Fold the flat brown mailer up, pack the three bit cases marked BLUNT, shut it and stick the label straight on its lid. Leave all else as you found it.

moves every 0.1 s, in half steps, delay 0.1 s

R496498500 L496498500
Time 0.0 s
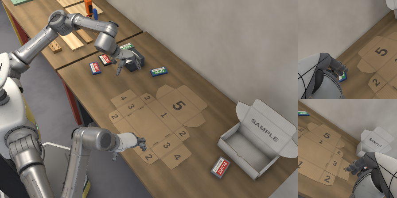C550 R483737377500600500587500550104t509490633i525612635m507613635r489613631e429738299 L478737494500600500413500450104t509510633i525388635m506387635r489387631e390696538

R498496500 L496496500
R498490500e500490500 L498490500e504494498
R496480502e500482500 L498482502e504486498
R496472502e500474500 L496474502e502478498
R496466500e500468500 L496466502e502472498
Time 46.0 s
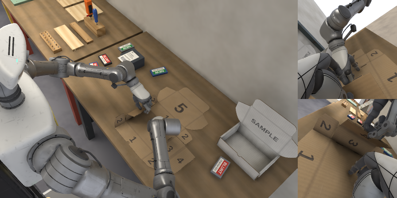C550 R515788431500600501460499592067t509495634i516607636m507547580r489543571e517732322 L498765449512599488428517567008t517466622i518430623m507453580r489456571e391730489

Ri499498500 L446476565
L452462557500500500500t500502500
L469428538
Ri499498500 L487426519
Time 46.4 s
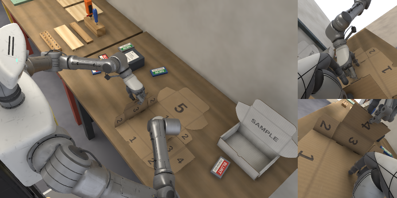C550 R515788431500600501460499592066t509495634i516607636m507547580r489543571e517732322 L489758461513598488428517567010t517469622i518430623m507453580r489456571e380724495

L496460506
hold
Ri499497500
Lt500499500
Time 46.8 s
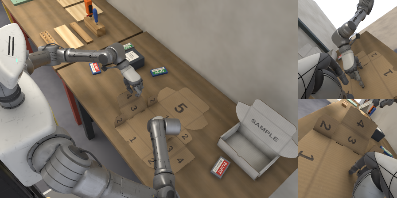C550 R515788431500600501460499592066t509495634i516607635m507547580r489543571e517732322 L487749463513599489428517567011t516469622i518430623m507453580r489456571e379719499

hold
hold
Ri499496501 L502500502
hold
Rt503518502
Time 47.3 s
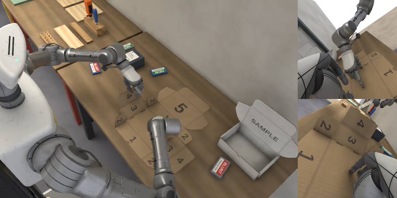C550 R515788431500600501460499592067t509495633i516607635m507547580r489543571e517732322 L487749463513599488428517567010t517468622i518430623m507453580r489456571e379719499

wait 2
R498504500t502515503i499499501e492508497 Lt499503500i499497500
R500486496t502514504 Lt499507500i499493500
R511456483t501510503 Lt499510500i499490500
R524432466t500499499i501498500 L498498496t498511501i499489501
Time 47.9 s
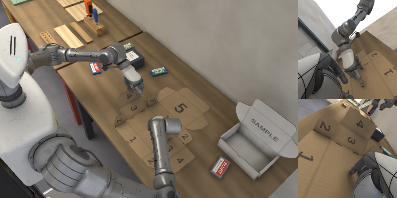C550 R515786431499600501460499592055t511506637i515607636m507547580r489543571e517732322 L487749464512599488428517567017t516472622i517426624m507453580r489456571e379719499

R526442468t499495497i501496500 L503506488502498502500t498511504i499489504
R523466483504498502500t500497497i501493499 L511514481504496504500t497512507i499490507
R520482493t500501498i500492499 L517520479504496504500t497514510i500493509
R522486495502498502500t501506497i500491497 L519520479504496504500t497513507i500494507
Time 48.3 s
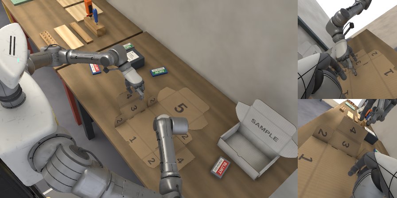C550 R521776425499600503459497591054t511504634i516600636m507547580r489543571e521727316 L489751461511599490427515566038t513487628i516411629m507453580r489456571e381720498

R522486493502498500500t502509494i500490494 L517520479504496504500t498510503i500489504
R522486493502498500500t502510491i500490491 L515518479504496502500t499508501i500487502
R522488493502498502500t502510491i500490491 L515518479504496504500t499506500i500488501
R524490494504498502500t502510493i500491494 L517520479504496504500t499505500
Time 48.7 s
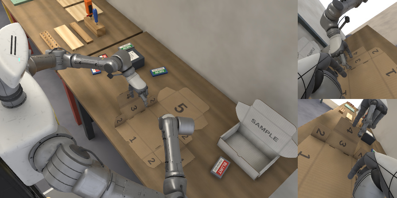C550 R527773424498600504458495590033t514516625i516585626m507547580r489543571e524723314 L493756457507599493424510564060t510501634i516395636m507453580r489456571e388723495

R524494496t502509497i501490498 L517520479504494504500
R524496496502498500500i501490500 L515520479504494504500
R524496496502496500500t501504500i501495500 L515520481504496504500t500501500
R524498496i501495500 L513522481504496502500
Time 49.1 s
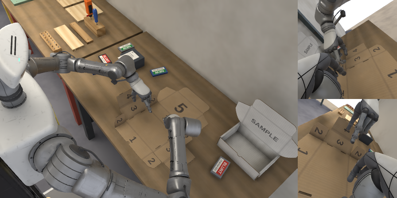C550 R532773423497600506456493590020t515525622i517574624m507547580r489543571e525721314 L497760453504600496422506562064t510503634i516393636m507453580r489456571e392725492

R526502498502498502500t501503500 L511526485506494502500
R526502498504498502500t500503500i500497500 L509528487504496504500
R524504498t501505500 L509528489
R524506498502498500500t500502499i500496498 L507528488502500500500
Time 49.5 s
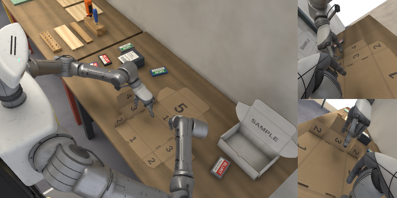C550 R538773423495600508455491589015t516528622i518571624m507547580r489543571e526720315 L500766450501600498420502559065t510504634i516393636m507453580r489456571e396728489

R522506497t500508498i501491496m500500498r500500498 L505530492
R522508497502498500500t500501500i500499500m500500501r499500500 L502530496
R522508499502498500500i499503501m500500501r500500501 L500532498
R524508500502498500500t500498501i499505502r500500501 L498532498
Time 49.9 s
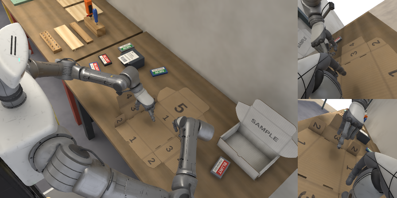C550 R543775423495599509454489588008t517533622i518567623m507547579r489543571e527719316 L501773449501600499420502559065t510504634i516393636m507453580r489456571e397731486

R524508500502498500500 L498530498
R522508499502498500500 L498530500
R522508497502498500500 L496532500
R524508498502498500500 L496532500
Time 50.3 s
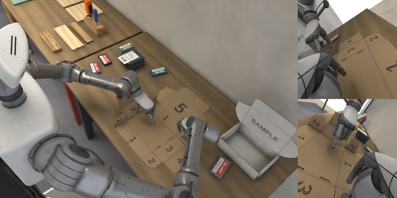C550 R548777423494599511452488587011t517531622i518570624m507547580r489543572e527719319 L501780449501600499420502559065t510504634i516393636m507453580r489456571e396733484

R524508500502498500500 L498532500
R522506499502498502500 L498534500
R522506499502498500500 L498532500
R524508498502498500500 L498528500
